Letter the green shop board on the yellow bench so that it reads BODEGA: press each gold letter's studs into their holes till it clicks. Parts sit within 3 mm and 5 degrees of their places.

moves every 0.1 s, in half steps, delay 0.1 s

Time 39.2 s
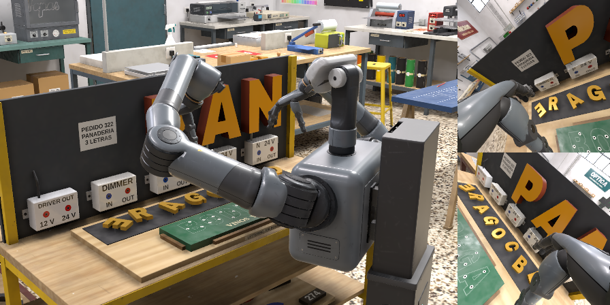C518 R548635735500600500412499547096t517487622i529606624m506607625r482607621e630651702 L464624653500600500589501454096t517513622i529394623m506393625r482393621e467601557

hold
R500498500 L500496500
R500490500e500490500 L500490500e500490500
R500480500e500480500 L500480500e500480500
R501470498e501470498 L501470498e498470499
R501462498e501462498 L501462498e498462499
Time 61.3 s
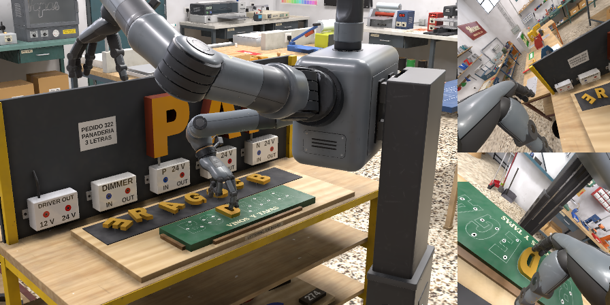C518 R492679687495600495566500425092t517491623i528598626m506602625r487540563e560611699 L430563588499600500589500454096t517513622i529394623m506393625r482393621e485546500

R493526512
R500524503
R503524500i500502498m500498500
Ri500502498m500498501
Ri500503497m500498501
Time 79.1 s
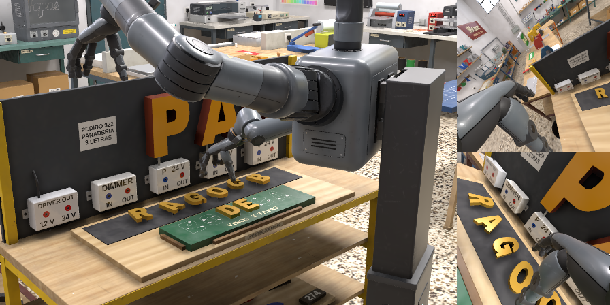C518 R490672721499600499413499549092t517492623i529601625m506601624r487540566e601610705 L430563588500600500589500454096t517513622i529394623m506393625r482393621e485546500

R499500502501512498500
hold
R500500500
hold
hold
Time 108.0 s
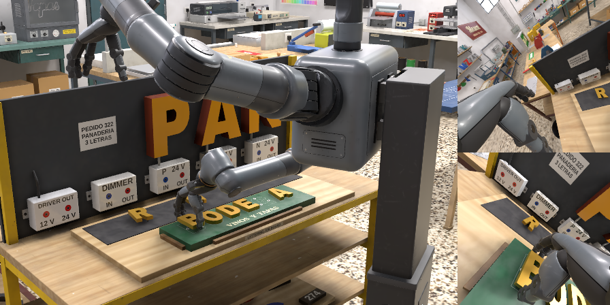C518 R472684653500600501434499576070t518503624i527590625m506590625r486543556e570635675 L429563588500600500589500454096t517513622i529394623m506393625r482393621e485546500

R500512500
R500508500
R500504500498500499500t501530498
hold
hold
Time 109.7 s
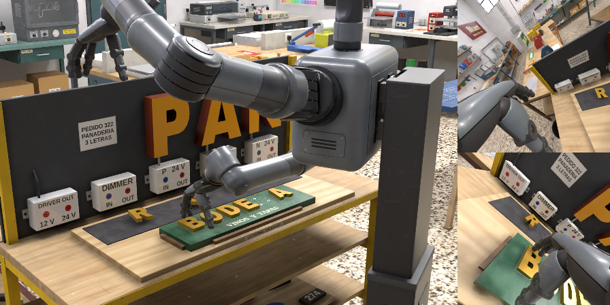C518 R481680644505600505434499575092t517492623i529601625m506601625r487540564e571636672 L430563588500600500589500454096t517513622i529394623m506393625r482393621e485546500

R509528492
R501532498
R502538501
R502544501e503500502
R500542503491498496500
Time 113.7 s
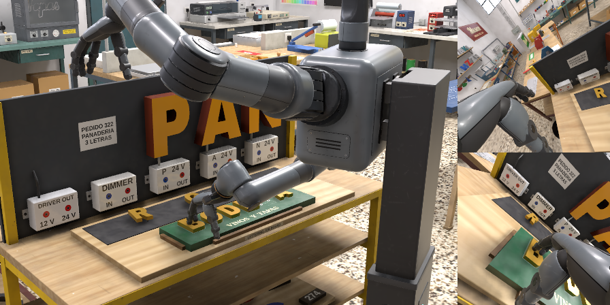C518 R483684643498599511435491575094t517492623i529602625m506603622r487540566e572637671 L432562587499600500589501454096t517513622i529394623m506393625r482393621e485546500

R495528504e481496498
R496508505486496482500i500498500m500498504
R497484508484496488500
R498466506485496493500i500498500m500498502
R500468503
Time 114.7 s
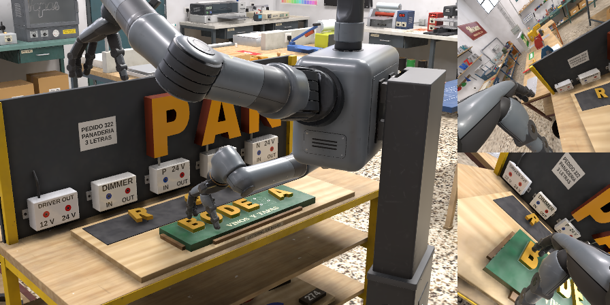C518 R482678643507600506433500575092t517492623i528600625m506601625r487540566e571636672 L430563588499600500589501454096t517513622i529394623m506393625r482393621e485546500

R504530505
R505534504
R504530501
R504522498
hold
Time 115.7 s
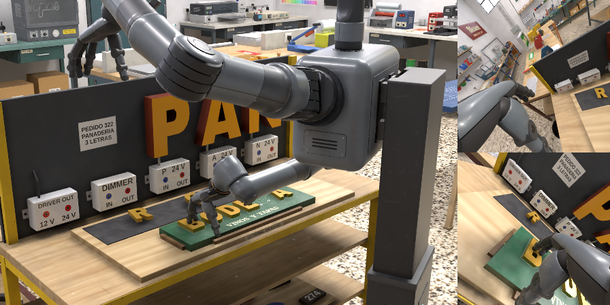C518 R483683644504600508434497575093t517492623i529602624m506602624r487540566e572637671 L430563588499600500589501454096t517513622i529394623m506393625r482393621e485546500

R496496505
R498502503
R502510501e496498505
R503520500i500501500
R502530501m500501500
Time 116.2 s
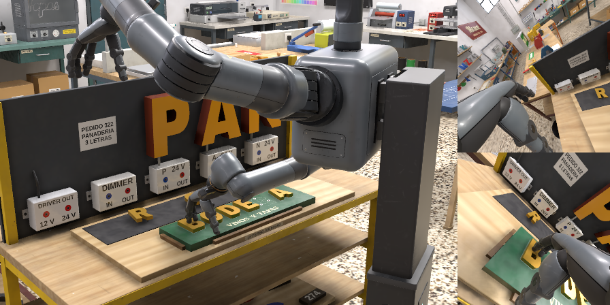C518 R482682644506600507434498575091t517492623i528600625m506600625r487540566e572637672 L430563588499600500589501454096t517513622i529394623m506393625r482393621e485546500

R500540500
R502548501m500501501
R500554503
R499554504m500500502
Ri500498501m500500503
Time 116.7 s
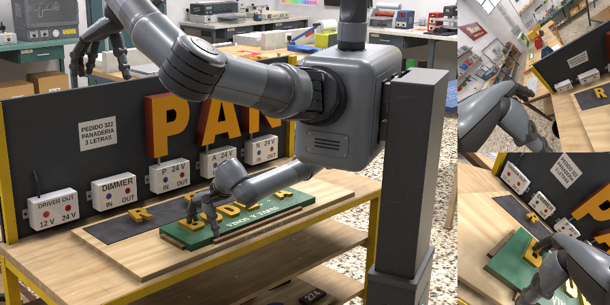C518 R483684644500599511435492575093t517492623i529602624m506602623r487540566e572637671 L432562587499600500589501454096t517513622i529394623m506393625r482393621e485546500

hold
Rm500499504
Ri500497501
R497548508483498487500m500499504
R500548507480498487500m500499504
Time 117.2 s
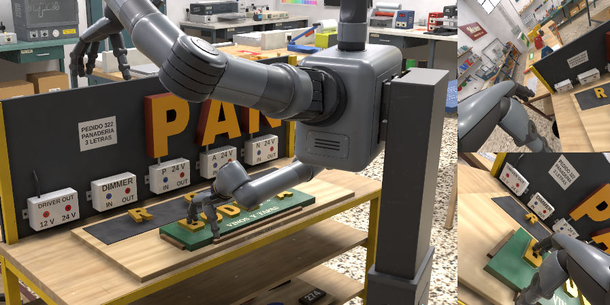C518 R482684644498599512435490576092t517492623i529602625m506601623r487540566e573637671 L432563587499600500589501454096t517513622i529394623m506393625r482393621e485546500

R498548506487496480500i500497500m500499504
R495546504493496472500m500499505
R495530504
R498508506486498482500
R498486506483498489500e505494514
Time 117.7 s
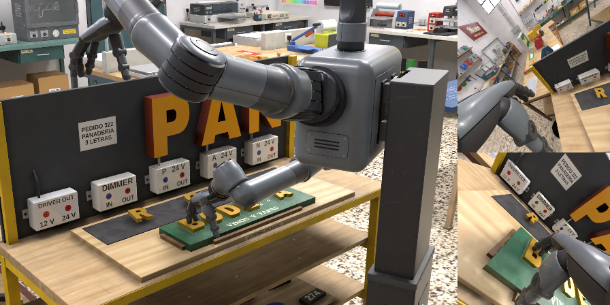C518 R482683643505599513435493575091t517492623i528600625m506601626r487540566e570637670 L431563587499600500589501454096t517513622i529394623m506393625r482393621e485546500

R500468507485498493500
R501470506490498497500i500501500m500501500
R503484500i500502500m500500497
hold
hold
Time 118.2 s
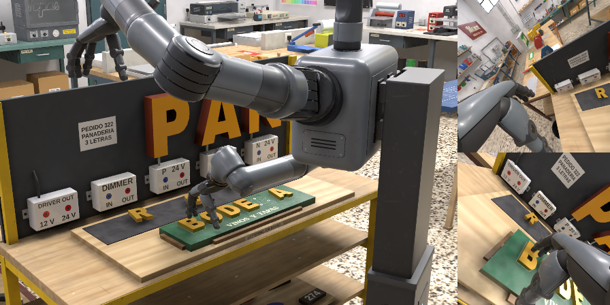C518 R483678644507600507434500575092t517492623i529601625m506600625r487540566e571636672 L430563588499600500589501454096t517513622i529394623m506393625r482393621e485546500

Rm500501499
R499502502
R498498509
R499492522500502500500
R493488545499504502500
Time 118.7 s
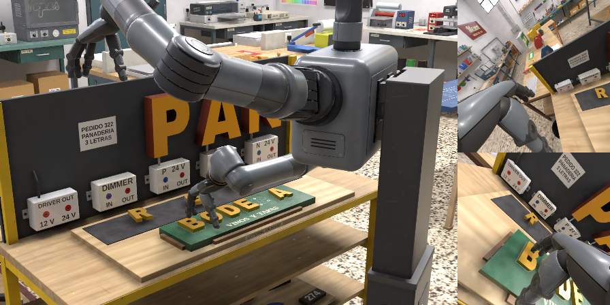C518 R482677646507600506434500575092t517492623i529601625m506601625r487540566e571636673 L430563588500600500589500454096t517513622i529394623m506393625r482393621e485546500

R487488576498506503500
R482492602498508503500
R480496615498510503500e515480547
R479498623498510506500e515476547
R478498624498510506500e513476543
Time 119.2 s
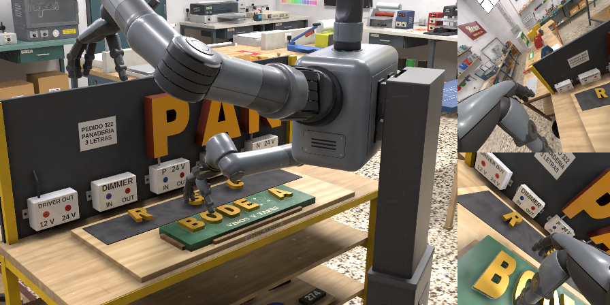C518 R477675672504600503440500580092t517492623i529601625m506601625r487540566e575631684 L429563588500600500589500454096t517513622i529394623m506393625r482393621e485546500

R479498623496512505500e508478536
R478496621496512505500e501478531
R481498611499510504500
R485498592499508504500
R489498567
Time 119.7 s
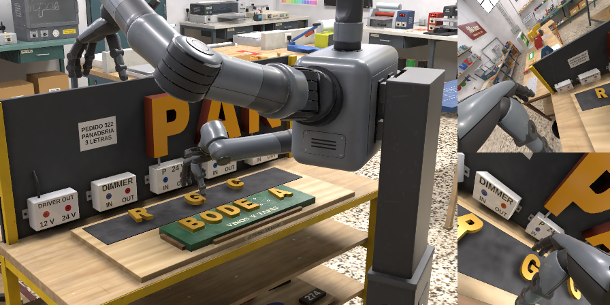C518 R472674702500600500448500585092t517492623i529601625m506601625r487540566e576626691 L430563588499600500589500454096t517513622i529394623m506393625r482393621e485546500

R494498544500504503500
R497500523
R498500509
hold
hold
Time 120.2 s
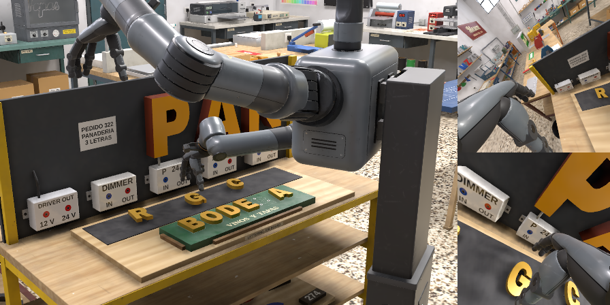C518 R471674709499600500449499586092t517492623i529601625m506601625r487540566e575625692 L430563588499600500589500454096t517513622i529394623m506393625r482393621e485546500

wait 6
R501500498
R502500497
hold
hold
hold
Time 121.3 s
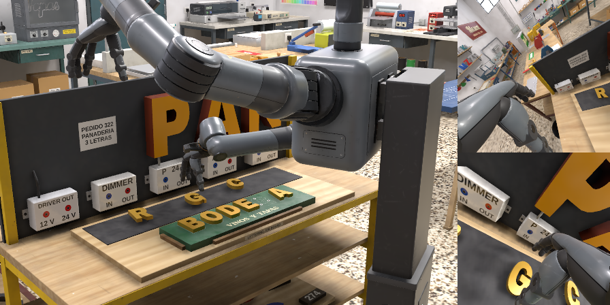C518 R471674708499600500449499586092t517492623i529601625m506601625r487540566e575625692 L430563588499600500589500454096t517513622i529394623m506393625r482393621e485546500

R500512500
R501528498498500499500
R501548496498502499500
R501558496
R501550498e496506492
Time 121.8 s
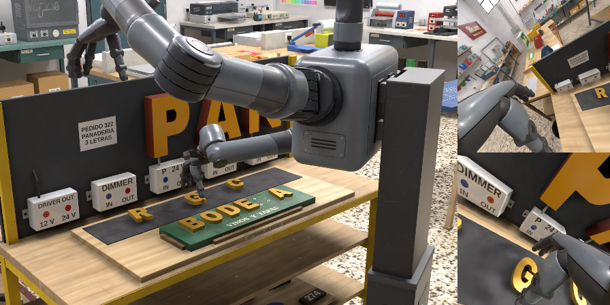C518 R471683708500600500450500587092t517492623i529601625m506601625r487540566e574627690 L430563588499600500589500454096t517513622i529394623m506393625r482393621e485546500

R500536500
R500518500
hold
hold
hold
Rt500507500i499495500m500494500
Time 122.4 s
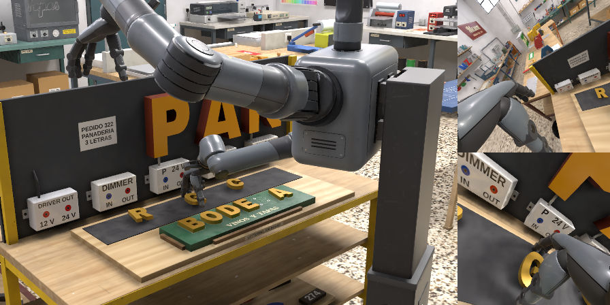C518 R471688708500600500450500587092t517492623i529601625m506601625r487540566e574627689 L430563588499600500589500454096t517513622i529394623m506393625r482393621e485546500

Rt500512500i499489500m500489500
Rt500512500i499489500m500488500
Rt500511500i499489500m500488500
Rt500503500i499489500m500501500
Ri500499500m500499500
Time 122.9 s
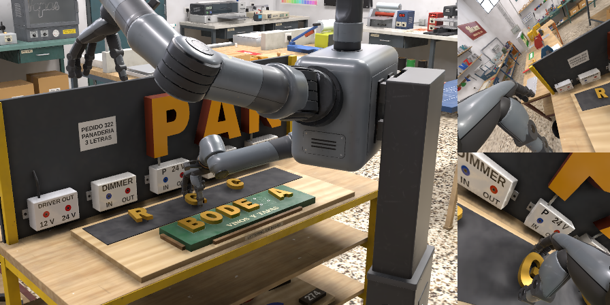C518 R471688708500600500450500587069t517503623i527587625m506590625r487540566e574627689 L430563588499600500589500454096t517513622i529394623m506393625r482393621e485546500

Rt500513500i500499500m500496500r500500499
Rt501525499i500494500m500490499r500500497
Rt502531497i499488500m500486498
Ri499487500m500485498r500500497
Rt502528497m500484498r500500497
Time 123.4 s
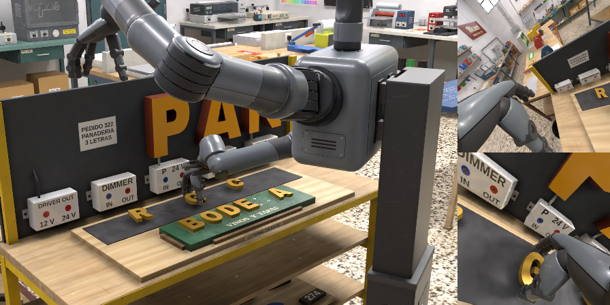C518 R471688708500600500450500587066t517506624i527588625m506591625r487540563e574627689 L430563588499600500589500454096t517513622i529394623m506393625r482393621e485546500

hold
Rr500500497
hold
Rr500501497
R500492500
R500478500
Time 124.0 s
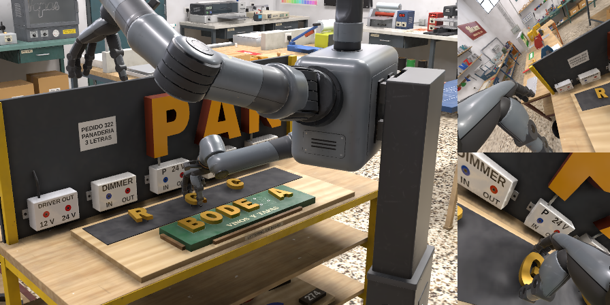C518 R471687708500600500450500587066t516506624i527587625m506591625r487541558e574627689 L430563588499600500589500454096t517513622i529394623m506393625r482393621e485546500

R504458501r500501498
R510438500
R532438497500498500500
R564458491500494500500e566490523
R594482489500490500500e596488523
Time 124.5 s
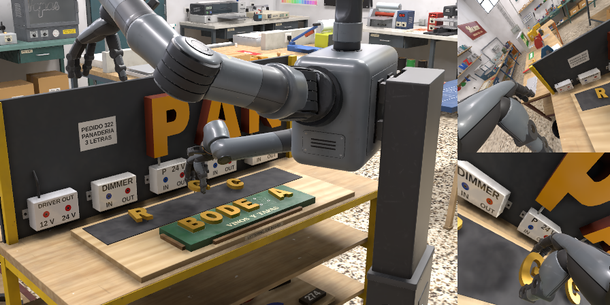C518 R478675707499600500448500586066t516506624i527587625m506591625r487542556e583625693 L429563588500600500589500454096t517513622i529394623m506393625r482393621e485546500

R613494488500488500500e615482518
R624498486500486500500
R625500485498486499500
R621500484500488497500
R615500485501488498500e611438499
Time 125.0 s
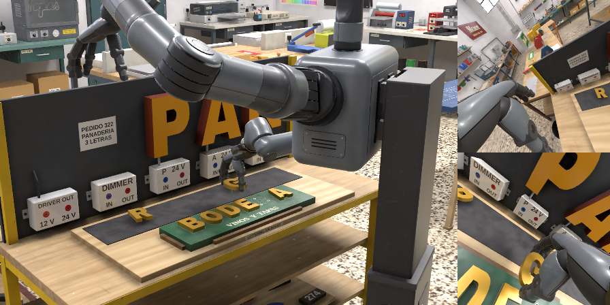C518 R510674703499600500438499579066t516506624i527587625m506591625r487542556e615617695 L430563588500600500589500454096t517513622i529394623m506393625r482393621e485546500

R595508487500490500500e591440496
R573522490498492499500e563456490
R544530496e534480488
R520530497e512500491
R504522498
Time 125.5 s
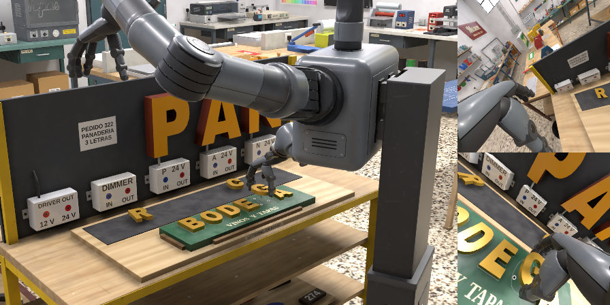C518 R526679701500600500434500575066t516506624i527587625m506591625r487542556e630608693 L430563588499600500589500454096t517513622i529394623m506393625r482393621e485546500

hold
hold
hold
hold
hold
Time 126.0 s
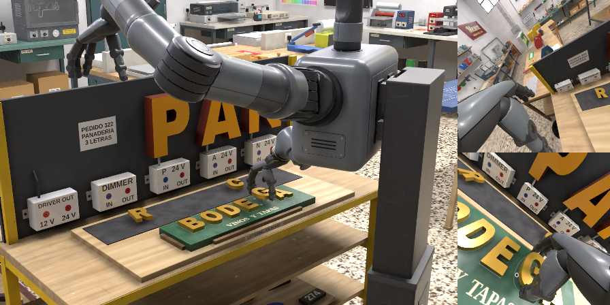C518 R526681701500600500434500575066t516506624i527587625m506591625r487542556e630609693 L430563588499600500589500454096t517513622i529394623m506393625r482393621e485546500

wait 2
R500500500
R500502500t503528497r500501500
R499508502502500501500
R499514502
R499518502
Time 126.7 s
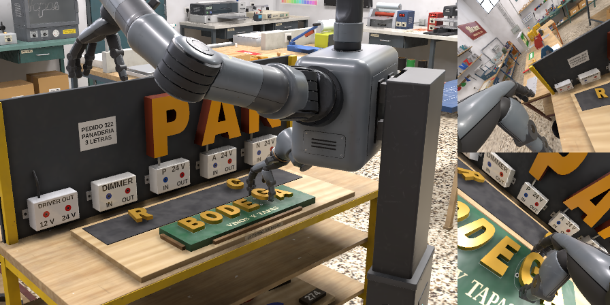C518 R526682701500600501434499575066t517506624i527587625m506591625r486543556e630610692 L430563588499600500589500454096t517513622i529394623m506393625r482393621e485546500

R500516500
R500514500
R502516501
hold
hold
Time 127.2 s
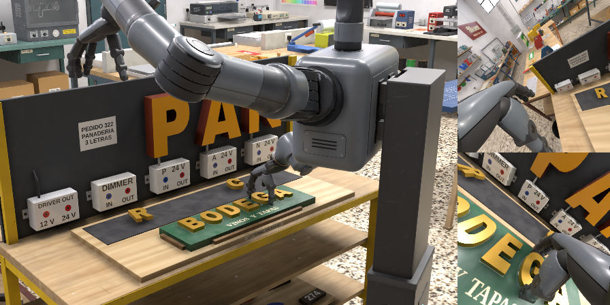C518 R526685701499600501434499575066t517506624i527587625m506591624r486543556e629611691 L430563587499600500589501454096t517513622i529394623m506393625r482393621e485546500

hold
Rt502522498i499491499m500489499
Rt501507500i500497500m500496500
R500508500t500499500i500501500m500501500
R500504500t500499500i500502500m500502500
R503490500t500499500i500502500m500502500
R502476497500502500500t500499500i500503500m500503500
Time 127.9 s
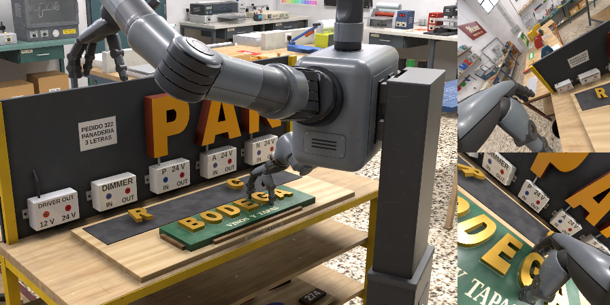C518 R526685701499600501434499575071t517503623i527588625m506592624r486543556e629611692 L430563588499600500589500454096t517513622i529394623m506393625r482393621e485546500

R507472488501508498500t500494500i501506500m500506500r500499502
R515480471502516494500t500489500i501511500m500510500r500499505e497512490
R523492450506528489500t500491500m500507500r500499505e491534476
R528500441507534488500m500503500r500499505
R521510453506526492500r500499505
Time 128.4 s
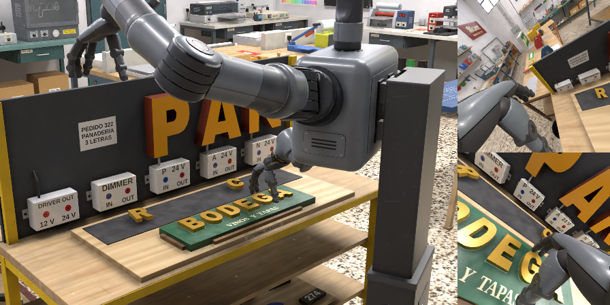C518 R530680694505600503446500584092t516492623i528600625m506602624r487542561e629617687 L430563588499600500589500454096t517513622i529394623m506393625r482393621e485546500

R511520473504514495500r500499504
R506530489r500499503
R502536497500502497500
R504546498r500500501
R504552501492500497500m500498501
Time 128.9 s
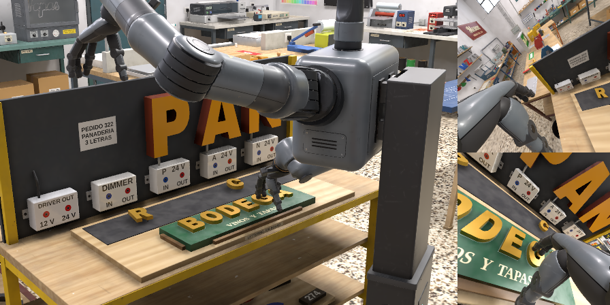C518 R532683688506599509456495589094t516492623i529602624m506603623r487540566e627621682 L430563587499600500589501454096t517513622i529394623m506393625r482393621e485546500

R505550504487498497500m500496502
R504548505484498495500
R502546504485498486500i500496501m500494504
R500542503488500476500m500494504
R500526503m500493504e477508513
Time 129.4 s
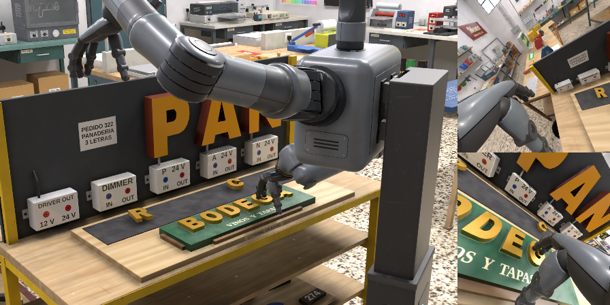C518 R532684688503599513456490589094t516492623i529603624m506604623r487540567e627622681 L431563587499600500589501454096t517513622i529394623m506393625r482393621e485546500

R504508505481498485500i500496501m500493504
R502486507480496493500
R505470504484498498500i500496501m500493502 L500498507500500500500
R504472501i500499500
Ri500502500m500502498
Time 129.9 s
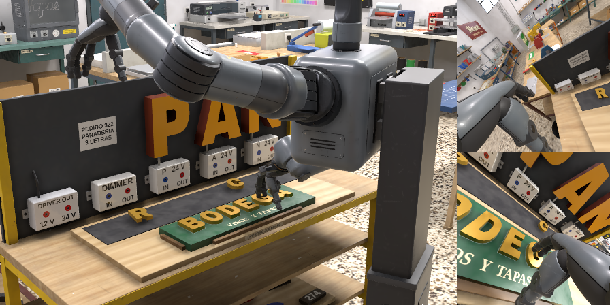C518 R532679689508600506455498590089t516492623i528598625m506597627r487540567e628620684 L429563589500600500589500454096t517513622i529394623m506393625r482393621e485546500

R500496497m500504498
Rm500504498
hold
Rm500501500
R500500503
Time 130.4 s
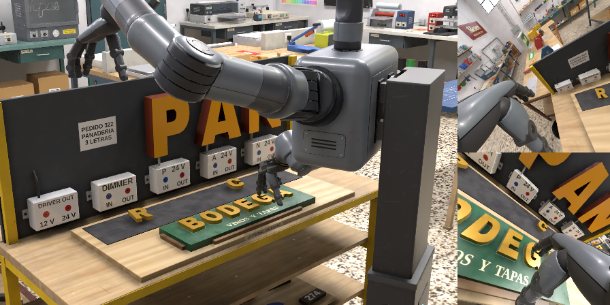C518 R532679688508600505455500589092t516492623i529601625m506600624r487540567e628620684 L429563588499600500589501454096t517513622i529394623m506393625r482393621e485546500

R502500501
hold
R500502500
hold
hold
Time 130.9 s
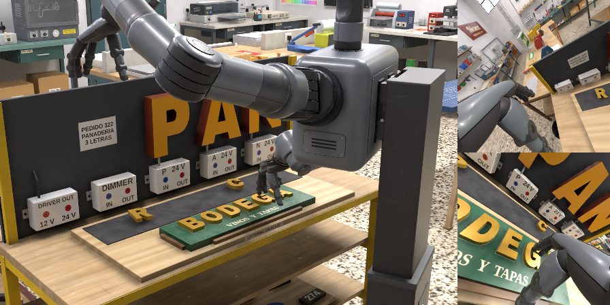C518 R532679689508600505455500589092t516492623i529601625m506601625r487540567e628620684 L430563588499600500589501454096t517513622i529394623m506393625r482393621e485546500

R496496509500494500500
R488488519499488502500
R477476533496478502500
R467462550495470504500
R459444564495462504500e498434559
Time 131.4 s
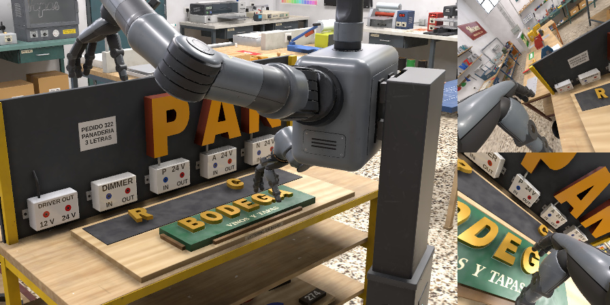C518 R529675694507600504445501583092t516492623i529601625m506601625r487540567e628614690 L430563588499600500589501454096t517513622i529394623m506393625r482393621e485546500

R454432570494456505500e496418565
R452430569495456506500e493416558
R457434563495460506500e490422546 L500500500
R467446550496468505500
R474458541498474503500
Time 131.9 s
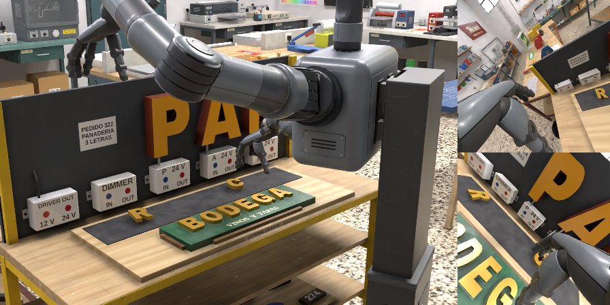C518 R517658711502600501418501557092t516492623i529601625m506601625r487540567e626593704 L430563588499600500589501454096t517513622i529394623m506393625r482393621e485546500

R482472527499482502500
R489482517500490503500
R497492508
hold
hold
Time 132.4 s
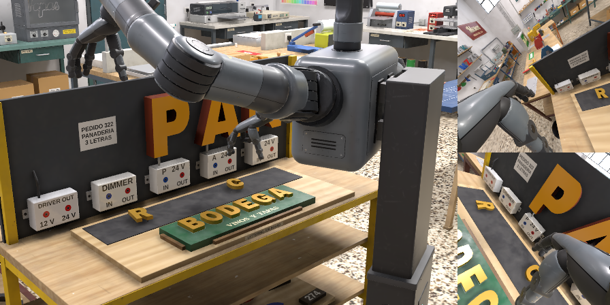C518 R513652716500600500412500547092t516492623i529601625m506601625r487540567e625588706 L430563588499600500589501454096t517513622i529394623m506393625r482393621e485546500

hold
hold
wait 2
R500500497
hold
hold
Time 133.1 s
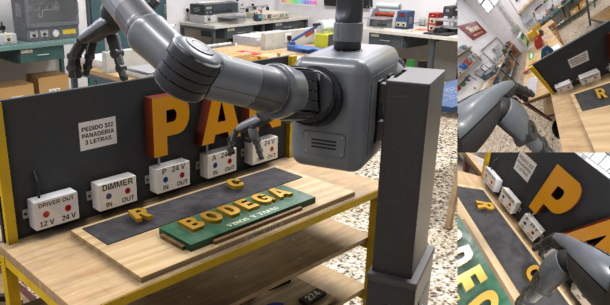C518 R513652716500600500412500547092t516492623i529601625m506601625r487540567e625588706 L430563588499600500589501454096t517513622i529394623m506393625r482393621e485546500

hold
hold
hold
hold
hold
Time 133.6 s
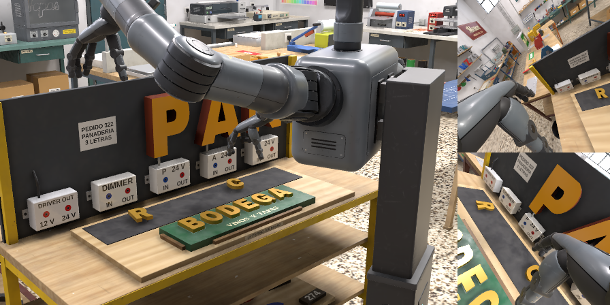C518 R513652716500600500412500547092t516492623i529601625m506601625r487540567e625588706 L430563588499600500589501454096t517513622i529394623m506393625r482393621e485546500

hold
hold
hold
hold
hold
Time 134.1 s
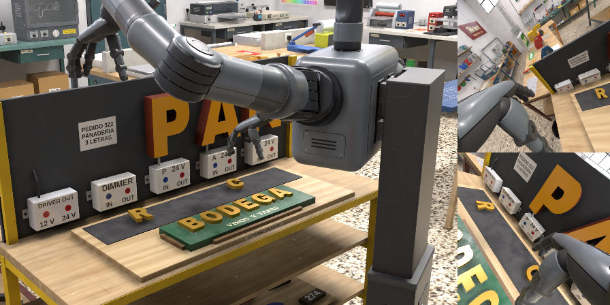C518 R513652716500600500412500547092t516492623i529601625m506601625r487540567e625588706 L430563588499600500589501454096t517513622i529394623m506393625r482393621e485546500

done
